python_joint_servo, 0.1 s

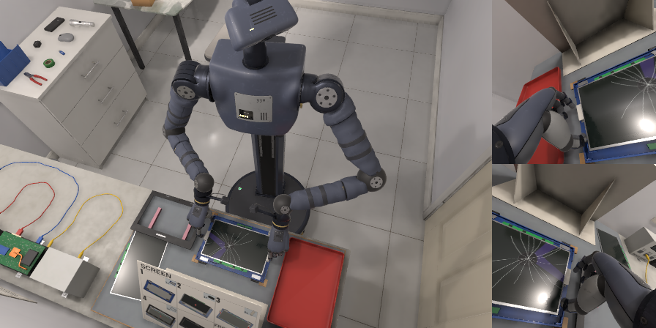R joints -3 28 -36 117 -8 -76 66, 410 -164 55, 0 12 -99, 94 -34 -4, 38, tips 16 10 125, 15 83 125, 6 43 75, -10 40 66, -19 34 61. L joints 32 39 -74 110 7 -70 83, 446 108 54, -2 -11 -99, -100 -8 3, 37, tips 15 -12 124, 15 -84 125, 6 -44 75, -10 -40 67, -20 -34 60. Torso joints 845. Base. Camera 805 183 1283, -50 -17 -85, -20 98 -8
right.servo_j([-0.046, 0.490, -0.620, 2.050, -0.133, -1.333, 1.156])
right.gripper.move(0.038)
right.move_thumb(0.016, 0.010, 0.125)
right.move_index(0.015, 0.083, 0.125)
right.move_middle(0.006, 0.043, 0.075)
right.move_ring(-0.010, 0.040, 0.066)
right.move_little(-0.019, 0.034, 0.061)
left.servo_j([0.561, 0.672, -1.300, 1.925, 0.123, -1.221, 1.453])
left.gripper.move(0.037)
left.move_thumb(0.015, -0.012, 0.124)
left.move_index(0.015, -0.084, 0.125)
left.move_middle(0.006, -0.044, 0.075)
left.move_ring(-0.010, -0.040, 0.067)
left.move_little(-0.020, -0.034, 0.060)
torso.move(0.845)
base.move(0.000, 0.000, 0.000)

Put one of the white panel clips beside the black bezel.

right.servo_j([-0.023, 0.547, -0.648, 2.049, -0.102, -1.249, 1.076])
right.move_thumb(0.015, 0.010, 0.125)
right.move_middle(0.006, 0.044, 0.074)
left.servo_j([0.607, 0.702, -1.353, 1.921, 0.114, -1.125, 1.373])
left.move_thumb(0.015, -0.011, 0.124)
left.move_index(0.016, -0.084, 0.125)
left.move_little(-0.019, -0.034, 0.060)
